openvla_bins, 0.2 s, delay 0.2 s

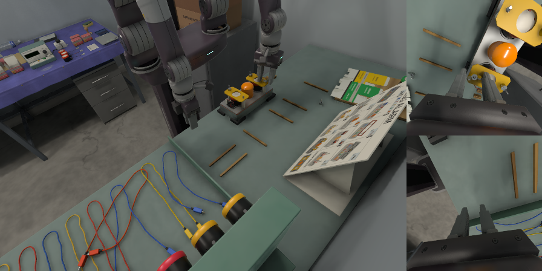R -43 -48 736, 13 64 76, 52 60 -60, 27. L 258 -232 824, 12 64 76, -80 -39 46, 37. Base. Camera 618, -13 -64 -75

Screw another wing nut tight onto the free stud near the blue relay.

128 128 128 128 128 128 72 128 128 128 118 76 67 102 128 128 128
